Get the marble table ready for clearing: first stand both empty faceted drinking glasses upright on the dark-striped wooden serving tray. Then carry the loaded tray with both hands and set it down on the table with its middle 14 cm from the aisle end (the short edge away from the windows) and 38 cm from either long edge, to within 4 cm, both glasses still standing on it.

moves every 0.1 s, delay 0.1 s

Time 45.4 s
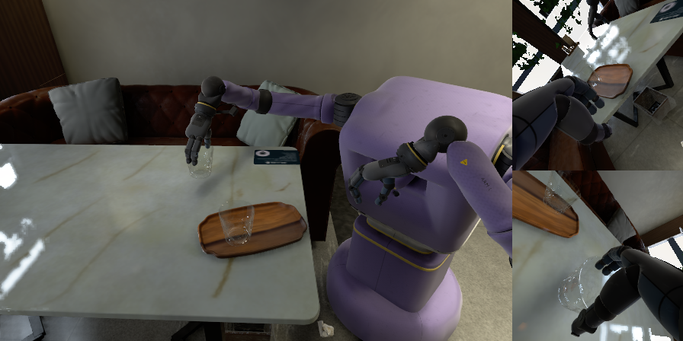C532 R456620466483598506471500404083t518486603i526587606m507587606e504606543 L562611397492599494597507477028t517482606i526438606m507438606e631615356

R539500468500482500500e496501486
R539499468499482500500e495501482
R538500469500482499500
R538500469500482500500
R538500469500482500500
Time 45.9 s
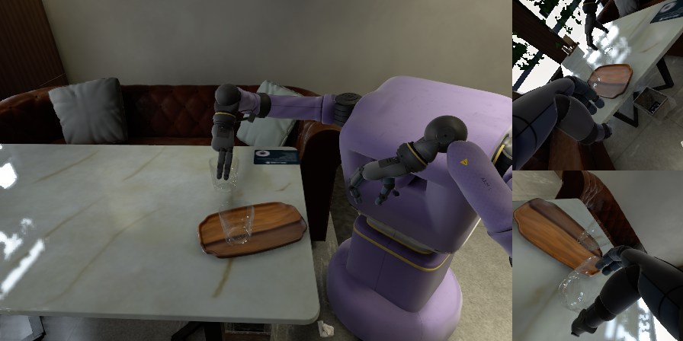C532 R477621448482598500505500400083t518486603i526587606m507587606e503606536 L562611397492599494597507477028t517482606i526438606m507438606e631615356

R539500468500481500500
R539500468500481500500
R538500469500482500500
R536501470500483500500e499501469
R533504473500485500500t495514502m501481501e500501472
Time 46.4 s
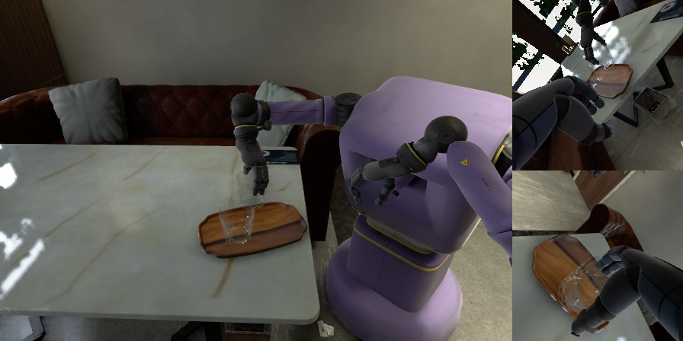C532 R497623431484598494539501408083t518486603i526587606m507587606e501608521 L562611397492599494597507477028t517482606i526438606m507438606e631615356

R521512483500490500500
R510519493499495500500
R503518499
R501511501
R501505501
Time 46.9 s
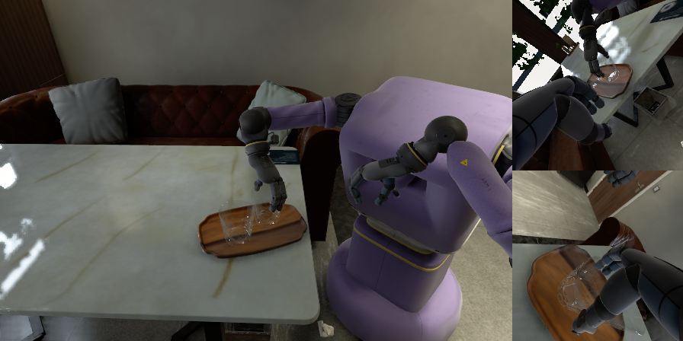C532 R505630424484598490551500414083t517488603i526587606m507587606e501612514 L562611397492599494597507477028t517482606i526438606m507438606e631615356

hold
hold
hold
R501498500500500500500
hold
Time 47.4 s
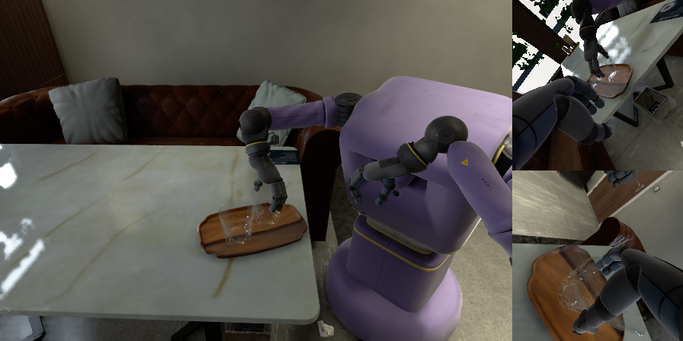C532 R505630424484598491551500414083t517488603i526587606m507587606e501612514 L562611397492599494597507477028t517482606i526438606m507438606e631615356

Rt497513502m501481501
hold
R501498501500500500500
hold
R501498500
hold
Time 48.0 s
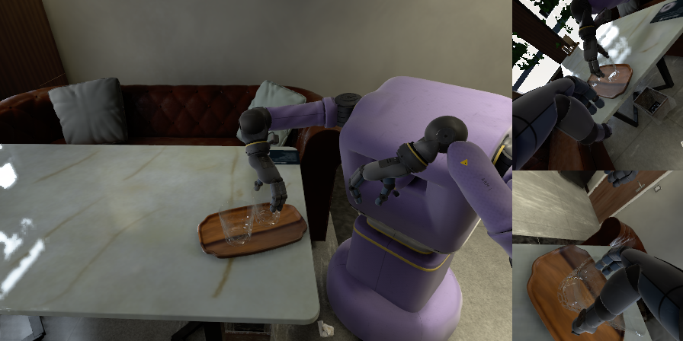C532 R505630424485598491551500414083t518487603i526587606m507587606e501612514 L562611397492599494597507477028t517482606i526438606m507438606e631615356

Rt496513503i500471499m501483501
Rt498506502i500486501m500491501
Rt500501500i500501500m500501500
Rt500499500i500502500m500502500
Rt500499499i500504500m500504500
Rt499494497i500510496m500510496
Rt498492495i500513494m500513494
Rt498496497i500508496m500512494
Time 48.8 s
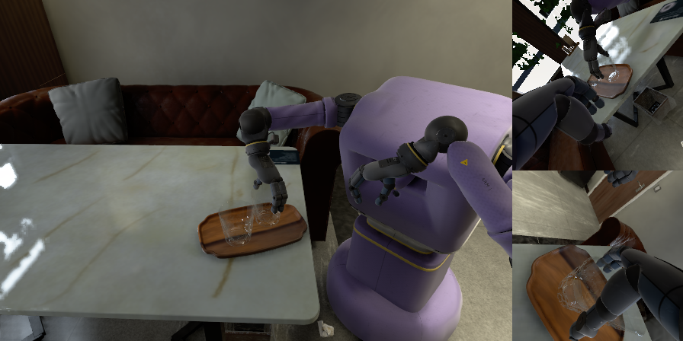C532 R505630424485598491551500414083t518481601i526596604m507596604e501612514 L562611397492599494597507477028t517482606i526438606m507438606e631615356

Rt499501499m500505497
Rt500503501i500498500m500499500
Rt501502501i500498501m500498501
Rt501501501i500498501m500498501
Ri500501499m500501499
R501500501t499494496i500507495m500507495 L500497501
R501500502t499493495 L498496501500502501500
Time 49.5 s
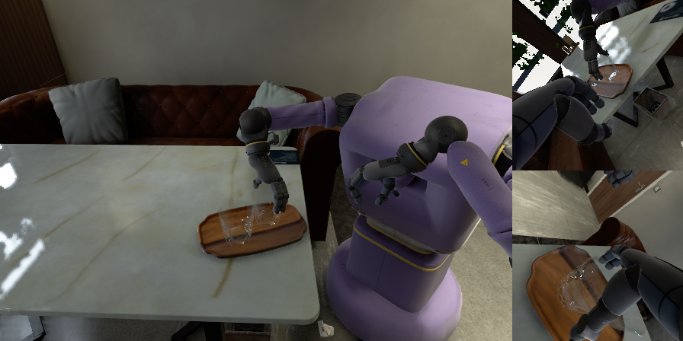C532 R505630424485598491551500414083t518480600i526601601m507601601e501612514 L562611397492599494597507477028t517482606i526438606m507438606e631615356

R501495502500501500500 L496494501500503501500
R502488502 L495492500501504501500
R503482502500500500500 L493490501501505502500
R503479501 L491490501501506502500
R503477501 L489491500502507502500
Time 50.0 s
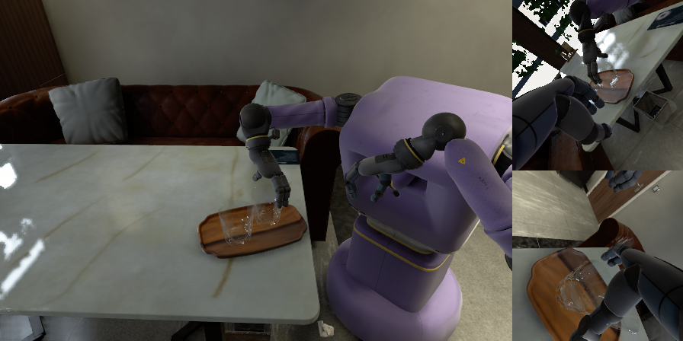C532 R505625425485598491550500414083t517474595i526607597m507607597e501610514 L558607397489599496595509470028t517482606i526438606m507438606e629614357

R503477501i500499501m500499501 L488493500502508502500
R498477502499500499500t500507505i500488508m500488508 L488495501502508503500
R491478503498501497500t500512507 L487497501502508503500
R485479504497501496500i500487508m500487508 L487501501502508502500
R482481504497501496500t500507504i500488504m500488504 L487503500502508502500
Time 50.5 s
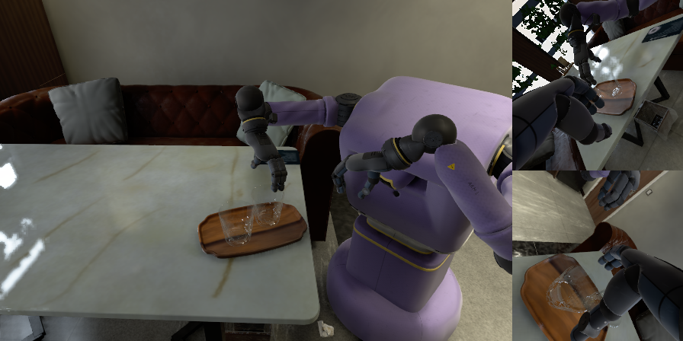C532 R503613425488599489550497413083t517481600i526597604m507597604e501605512 L551605397485599501589514457028t517482606i526438606m507438606e625614359

R481481504497502495500t500504502i500488502m500488502 L487506500502508503500
R481481504497502495500t500503502i500489500m500489500 L487509500502509503500
R479485505496502495500t500507503i500488500m500488500 L487513500502509502500
R477491505495502494500t500511502i500488500m500488500 L487515500502508502500
R477501505496502494500t500512502i500488500m500488500 L487516500502508502500
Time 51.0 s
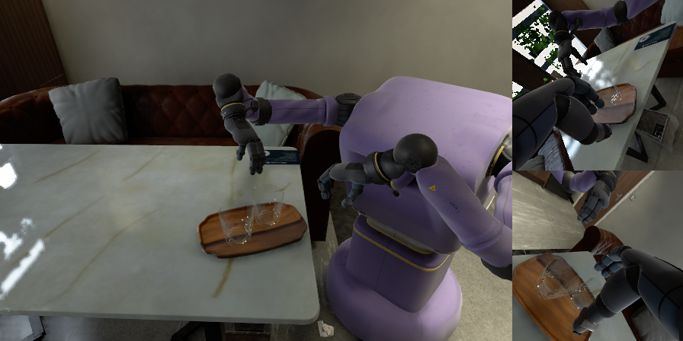C532 R491605427497598483546486412075t517490604i526580606m507580606e501603511 L543611397481598508580520444028t517482606i526438606m507438606e622619362

R479509505496501495500t500510501i500488500m500488500 L486516500502508502500
R483516504497501496500t500512500i500488500m500488500e500509503 L487516500502508502500
R486520503497501497500t500511500i500495500m500495500 L487516500502508502500
R489522503498501498500t500510500i500495500m500495500 L487516500502508501500
R490522503498501498500t500511500 L487516500503508501500
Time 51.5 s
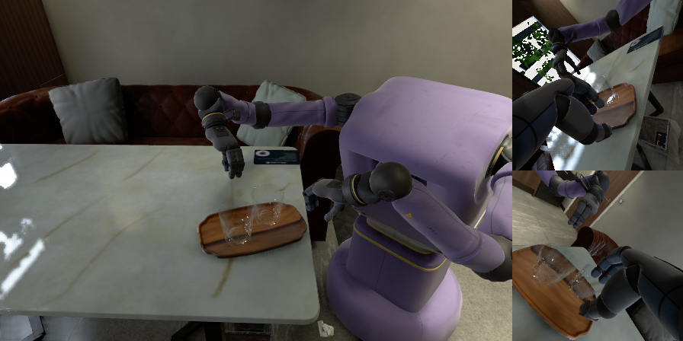C532 R481613429505597476543477413041t517508606i526564607m507564607e501607513 L535620397480597515570525433028t517482606i526438606m507438606e618624366

R490523503498501497500t500499500i500499500m500499500 L487516500503508502500
R489523502498500497500t500507499i500493498m500496499 L487516500502508502500
R490522502498500498500t500505500i500499500m500499500 L487516500502508501500
R491522502498501498500 L487515500503508501500
R491521503498501498500t500506499i500498499m500500501 L488514500503508501500
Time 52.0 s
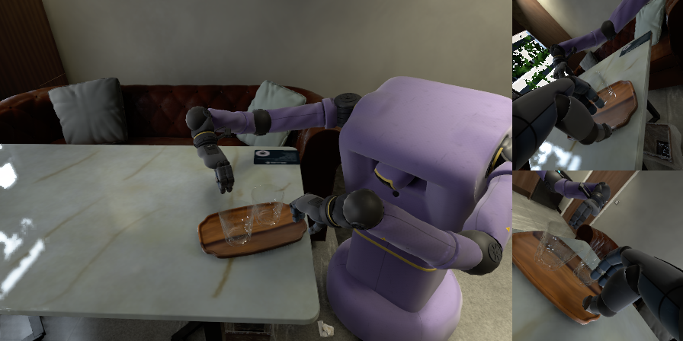C532 R475626430510596473540471413028t517516606i526560606m507560606e501614514 L527630397481595523558530424028t517482606i526438606m507438606e613626372

R491519502498500498500t500501500i500501500m500501500 L490513500502507501500
R493516502498500498500 L492511500501506501500
R495513501498501498500i500502500m500502500 L493508500501505501500
R496510501 L495506500501503501500e492489506
R498506501 L497504500501502501500e494489504
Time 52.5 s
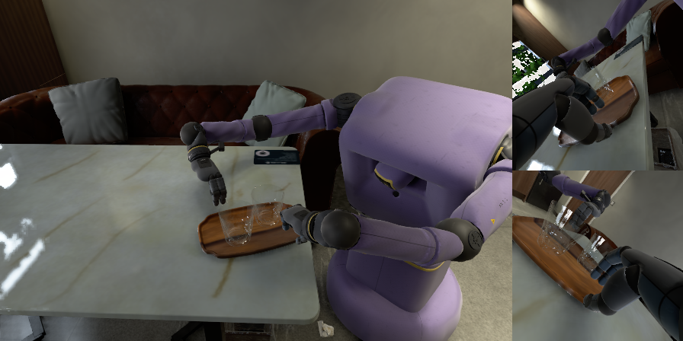C532 R470636431513594469538466414028t517518606i526562606m507562606e502619513 L521637397483594529548534419028t517482606i526438606m507438606e606623378

R500503501500500500500 L500502499e495493503
L501500501500501500500
hold
hold
hold
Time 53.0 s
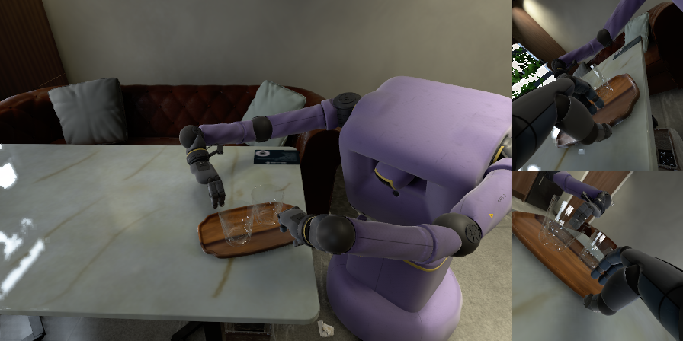C532 R469638431514594469538466414028t517518606i526562606m507562606e502620513 L520638396483594530547534418028t517482606i526438606m507438606e605621379

hold
hold
L503498500
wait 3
R502502499 L501502502
R504508497 L500507504
R506513495 L500512506500499500500
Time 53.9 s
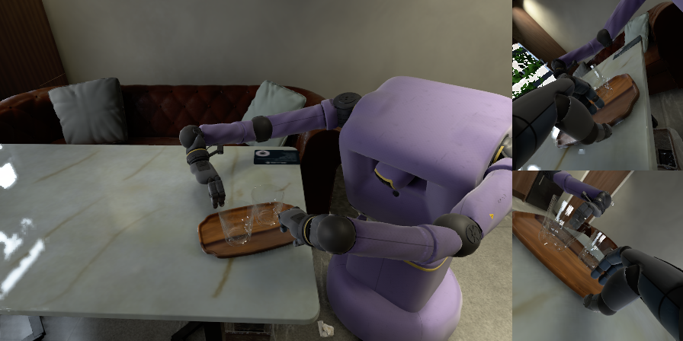C532 R469638431513594469538466414028t517518606i526562606m507562606e502620513 L520638397483594530547534418028t517482606i526438606m507438606e605621379

R506514494 L499514507
R506514494500499500500 L499514506500499500500
R506512495 L499512506
R505510496500500500500 L500509504
R503509498 L501508502
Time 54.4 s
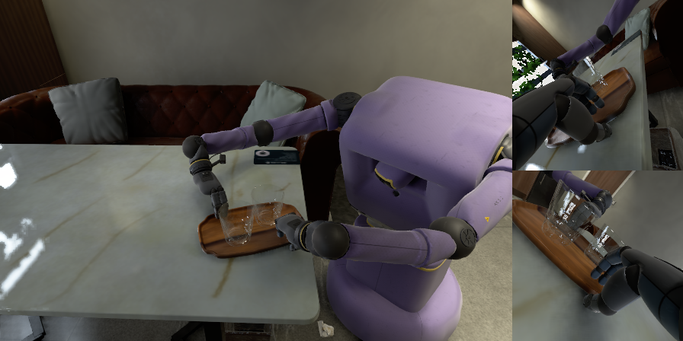C532 R471645428514594469539466414029t516518606i526562606m507562606e503624512 L518645400482594529548534419028t517482606i526438606m507438606e604625381

R501507499t501500500 L501506501
R501505499 L501504500
hold
Rt500498501 L502503501t500503500
Lt499504500
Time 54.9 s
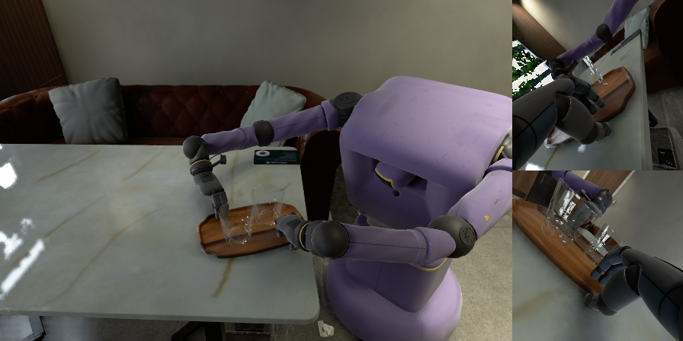C532 R471645428514594469538466414027t517520605i526562606m507562606e503624511 L518645400483594529548534419026t517479605i526438606m507438606e604624381

hold
R502505500t500499501i500499500m500499500 Lt500503501
Rt500504500i500496500m500496500 Lt500498501i500504500m500504500
R502504500 L501503501
Rt500504500i500496500m500496500 Lt500497500i500504500m500504500
Rt500499500i500501500m500501500 Lt500497500i500504500m500504500
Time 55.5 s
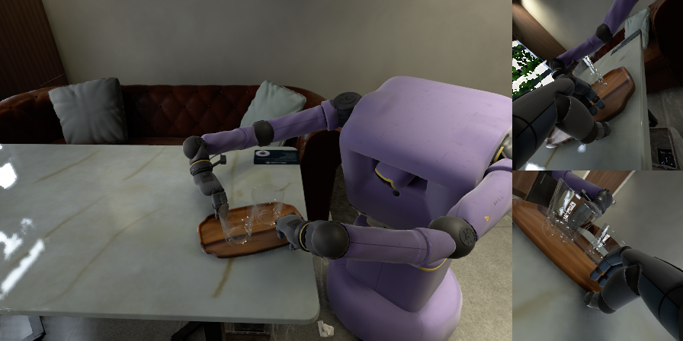C532 R471645428514594469539466414020t517523605i526559606m507559606e503624511 L518645400483594529548534419021t517478605i526441606m507441606e604625381

Rt500507498i500495498m500498499 Li500502500m500501500
Rt501518494i500487495m500493498 Lt501488497i500508497m500504499
R502502500t503528488i500480491m500489496 Lt502477491i500516493m500508497
Rt503525489i500482492m500492497 Lt503473488i500519491m500510496
Rt504520491i500487494m500496499 L502498503t502479491i500513494m500505499
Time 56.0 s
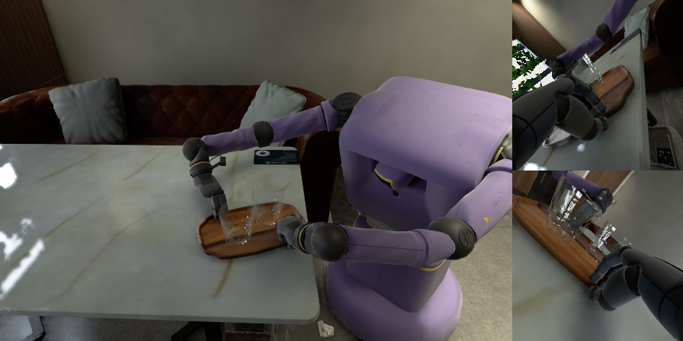C532 R471647428514594469538466414000t516533602i526549603m507549603e503624512 L518647399483594529548533419002t518468603i526450604m507450604e604625381

Rt503513495i500492497m500499500 Lt501485495i500508497m500502500
Rt502506498i500497499m500501501 Lt500492498i500504499m500499501e499496500
R504497499t502500501i500502501m500504502 Lt499499500i500499501m500496502
Rt503508498i500496499m500501501 L500497502t500490496i500505498m500499500
R504497499t505519492i500488495m500496499 Lt501480491i500512494m500504498
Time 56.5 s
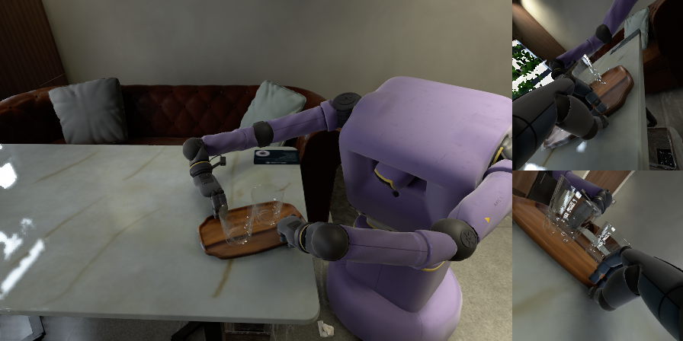C532 R471646428514594469538466414004t515531604i526551604m507551604e503625512 L519646400483594529548534419003t519469604i526450605m507450605e605625380

Rt505524488i500485492m500494498 Lt501476488i500515492m500506497
Rt505525488i500484492m500493498 Lt501475488i500516492m500507498
Rt505526487i500484492m500493498
Lt502475487
Lt502474487m500507497
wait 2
R503495499 L501494501
R503489499 L501488501e499490499
R504484499 L501483501e499487497
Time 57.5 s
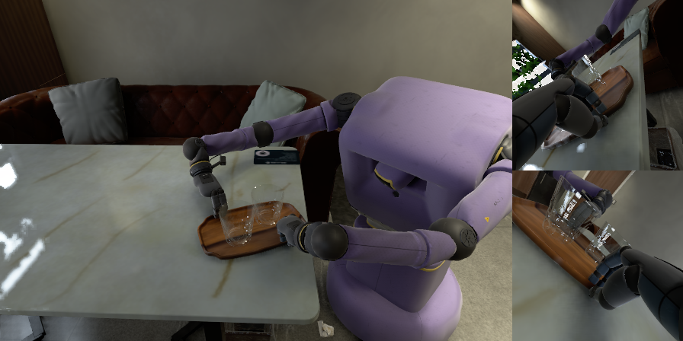C532 R471646428514594469538466414000t515533604i526548605m507548605e503624512 L518646400483594529548534419000t519467604i526452605m507452605e605625380

R504482500 L501482501e498487499
R503486499 L501487502e498492501
R503491499 L501491502e498495502
Le498497503
hold
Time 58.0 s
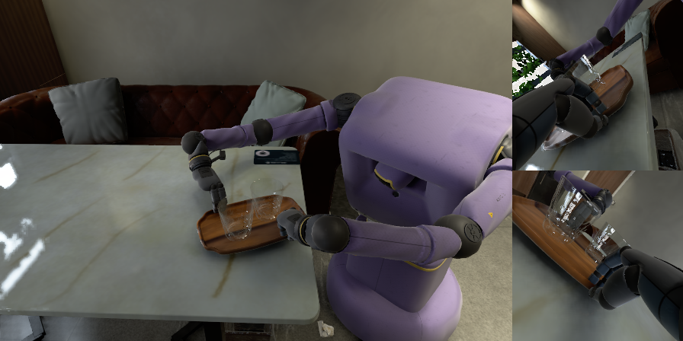C532 R471641428514594469538466414000t515533604i526548605m507548605e503622512 L518641400483594529548534419000t519467604i526452605m507452605e605621378

hold
R504493503499500500500 L501492505500499501500
R505487509498500501500 L502486511499499502500
R506484519497500501500 L503483520498500502500
R506485528497500501500 L503484529498500502500
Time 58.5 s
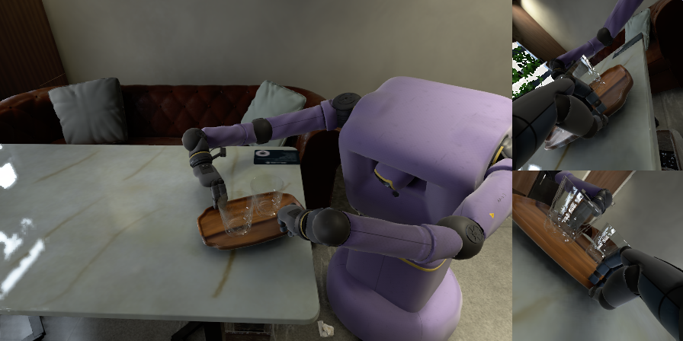C532 R472639431513594468539465415000t515533604i526548605m507548605e502622514 L519639403482594528548533418000t519467604i526452605m507452605e606621377

R506489534 L503488536
R507493538 L504493540
R507496539499500500500 L504496540
R507498538499501500500 L504497539e496502506
R506503530 L503502531e498498503
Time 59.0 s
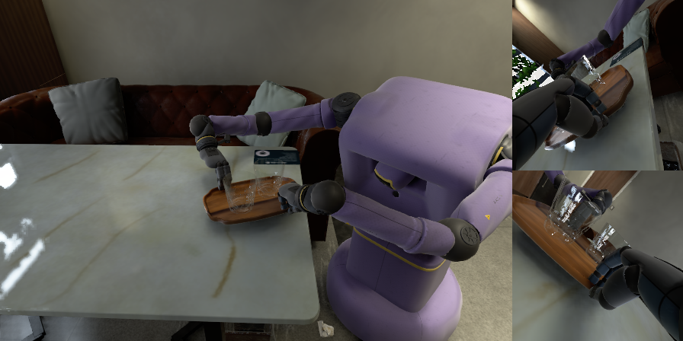C532 R473636450511593466539464415000t515533604i526548605m507548605e504624532 L520637422481595526547532418000t519467604i526452605m507452605e605624379

R505510518 L502509519e499501502
R504515508 L501515508
R503516502 L500516504
R503512500 L500511502
R504508499e500502498 L501508501
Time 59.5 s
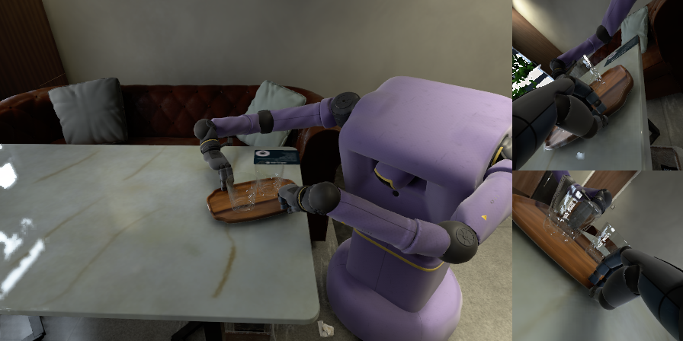C532 R474644458511593466538464415000t515532604i526548605m507548605e507625542 L521644429482595526547532418000t519467604i526452605m507452605e606627379

R504503499 L501503500
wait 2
Rt504519492i500488494m500495498 Lt500482492i500511495m500505498
Rt501506498i500497498m500499499 Lt500494498i500503498m500502499
Rt500499500i500501500m500501500 Lt500501500i500499500m500499500
Rt500497500i500503500m500503500 Lt500503500i500497500m500497500
Rt500494500i500505500m500505500 Lt500506500i500494500m500494500
Rt502491501i500506501m500508501 Lt498508501i500494501m500492501
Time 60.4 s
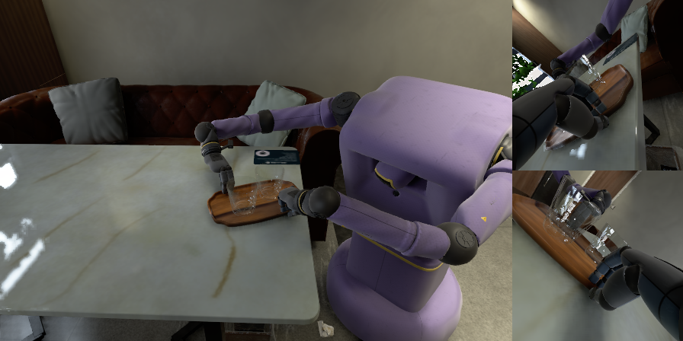C532 R474646458511593465538464415003t514531604i526550605m507550605e507626542 L521646429481594527547533418004t519470604i526450605m507450605e606628380

Rt503489502i500506501 L501499500t497509501i500495501m500494501
Rt504488503m500504501 Lt497509501i500497501
R501499501t504484503i500506501m500506501 L502497499t497513502i500494501m500494501
R500493504t504483502 L503489496t497514502
R499484509t504480501i500507500m500507500 L507479494t498516501i500493501m500493501
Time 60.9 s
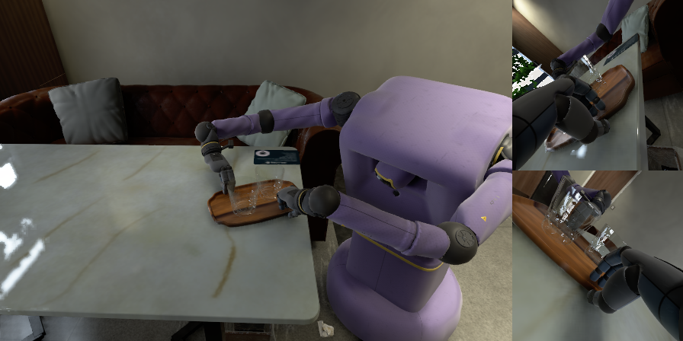C532 R474645457511593465538463415017t516526604i526558606m507558606e507626542 L521646429481594527547533418019t517477605i526442606m507442606e606628380

R498473515t503470498i500516500m500516500 L518470493t500518499i500483500m500483500
R498466522t499484499i500516500m500516500 L531467491t501512499i500484500m500484500
R499467529t497495500 L541472490t501506500e524495472
R499473532t498504501 L543479492
R499480526t499504501 L535486495
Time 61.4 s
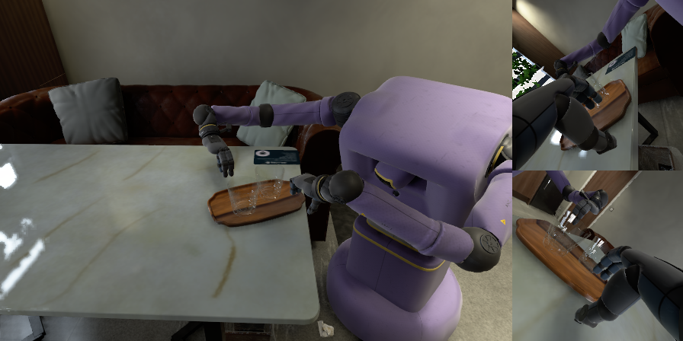C532 R473633467511593465538464415063t518498605i526576607m507576607e508620547 L532632425481594526547533418059t516498605i526423607m507423607e614624370

R500487518 L524490497500501500500
R501493509 L513495498
hold
hold
hold
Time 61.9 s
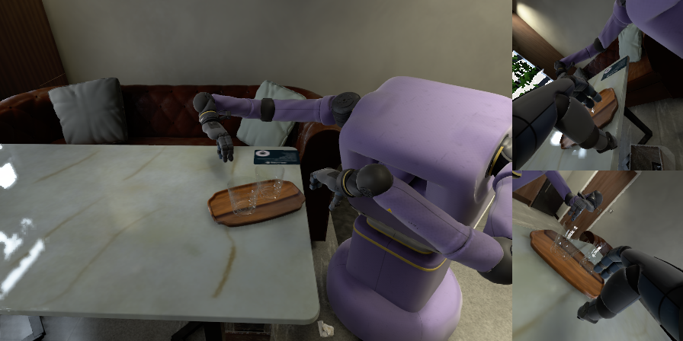C532 R472627475511593465538464415060t517502606i526578607m507578607e509617552 L543628423481595527547532418060t516498606i526422607m507422607e621624364

hold
hold
L500498500
hold
hold
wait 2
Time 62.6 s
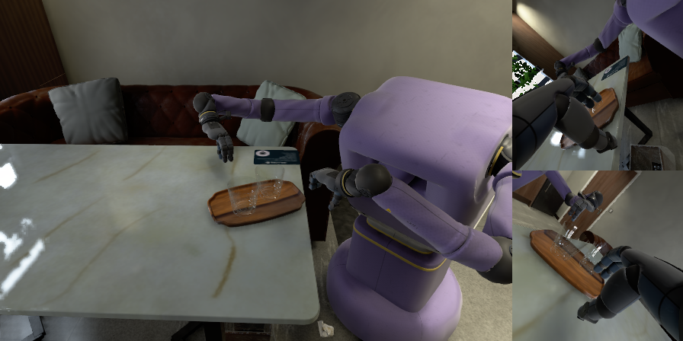C532 R472627475512593465538464415060t517502606i526578607m507578607e509617552 L543628423481595527546532418060t516498606i526422607m507422607e620624364

hold
hold
hold
hold
hold
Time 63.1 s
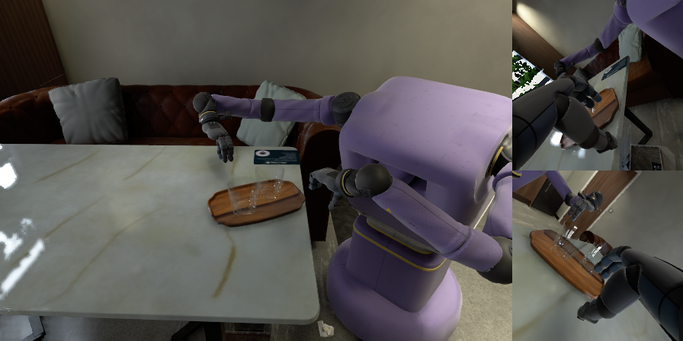C532 R472627475512593465538464415060t517502606i526578607m507578607e509617552 L543628423481595527547532418060t516498606i526422607m507422607e620624364

done
